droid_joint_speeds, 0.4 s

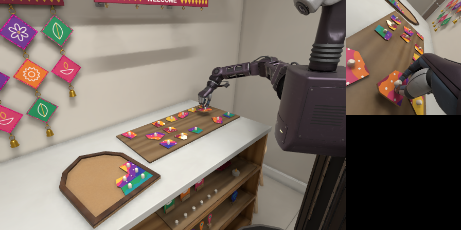R joints 103 91 -118 75 134 -62 -78, 392 -484 820, 3 4 -100, 68 73 5, 3, tips 12 28 105, 13 50 106, 5 37 61, -9 34 53, -18 33 48. Torso joints 555. Base. Camera 294 614 1255, 23 -88 -40, -97 -24 -3

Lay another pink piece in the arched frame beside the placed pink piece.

[0.00, 0.00, 0.01, 0.00, -0.01, 0.00, 0.01, 1.00, 0.000, 0.000, 0.000, 0.000, 0.000, 0.000, 0.000, 0.000, 0.000, 0.000, 0.000, 0.000, 0.000, 0.000, 0.000, 0.000, 0.002, 0.002, 0.000]
